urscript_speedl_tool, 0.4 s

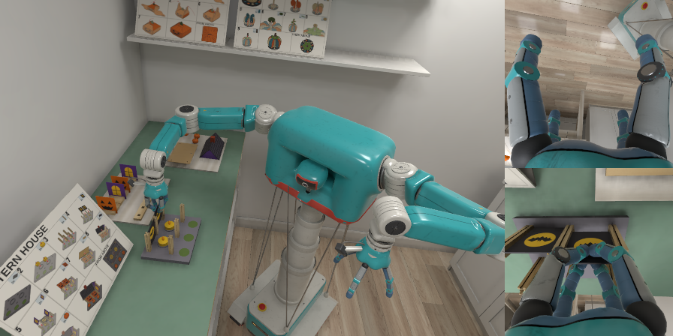R -272 825 861, 0 100 -3, 76 2 64, 2, tips 0 -8 124, 9 0 123, 0 8 124, -8 0 124. L 352 669 504, 0 100 0, -76 0 65, 126, tips 0 73 123, 73 0 123, 0 -73 123, -73 0 123. Base. Camera 934, 6 58 82, 100 -10 0

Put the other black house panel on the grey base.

speedl(in_tool([0.003, 0.001, 0.042, 0.00, 0.00, 0.00]), a=5) # right
rq_move(255) # right
set_thumb([0.001, -0.003, 0.003]) # right
set_index([0.003, 0.001, 0.000]) # right
set_middle([0.003, 0.002, 0.004]) # right
set_ring([-0.003, 0.003, 0.002]) # right
speedl(in_tool([0.000, 0.000, 0.000, 0.00, 0.00, 0.00]), a=5) # left
rq_move(0) # left
set_thumb([0.000, 0.000, 0.000]) # left
set_index([0.000, 0.000, 0.000]) # left
set_middle([0.000, 0.000, 0.000]) # left
set_ring([0.000, 0.000, 0.000]) # left
set_base([0.000, 0.000, 0.000])
